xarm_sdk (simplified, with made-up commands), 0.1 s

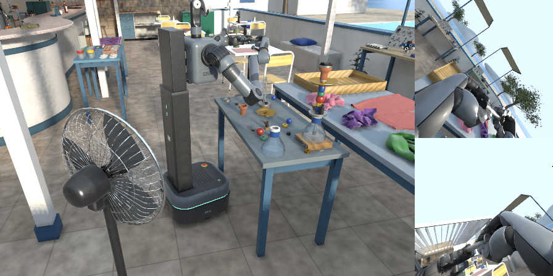R 536 50 1179, 9 100 -4, 71 -4 70, 3, tips 17 38 122, 25 58 124, 6 55 124, -13 41 58. L 535 140 1182, 6 -99 10, -100 -6 0, 14, tips 16 -30 124, 25 -61 125, 6 -60 124, -14 -43 56. Base. Camera -741 -1641 1492, 41 79 -45, 88 -47 -1
right.set_servo_cartesian([536.3, 49.9, 1179.4, 93.1, -45.5, 172.8])
right.set_gripper_position(24)
right.move_thumb(16.8, 37.8, 122.4)
right.move_index(24.5, 58.4, 124.1)
right.move_middle(5.6, 55.4, 123.9)
right.move_ring(-13.4, 41.3, 57.5)
left.set_servo_cartesian([534.6, 139.7, 1182.0, 0.1, -84.3, 93.2])
left.set_gripper_position(122)
left.move_thumb(16.2, -30.0, 123.5)
left.move_index(24.8, -61.1, 124.8)
left.move_middle(5.6, -59.6, 124.3)
left.move_ring(-13.6, -43.0, 56.5)
base.move(0.0, 0.0, 0.0)

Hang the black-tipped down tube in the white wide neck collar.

right.set_servo_cartesian([535.8, 49.8, 1179.7, 93.2, -45.5, 172.9])
right.set_gripper_position(0)
right.move_thumb(19.0, 56.4, 115.4)
right.move_index(23.5, 46.5, 120.3)
right.move_middle(5.6, 46.3, 119.3)
right.move_ring(-13.3, 41.9, 56.8)
left.set_servo_cartesian([534.6, 139.9, 1182.1, 0.1, -84.3, 93.5])
left.set_gripper_position(138)
left.move_thumb(16.2, -29.1, 123.5)
left.move_index(24.8, -63.0, 124.8)
left.move_middle(5.6, -61.5, 124.3)
left.move_ring(-13.5, -43.1, 56.5)
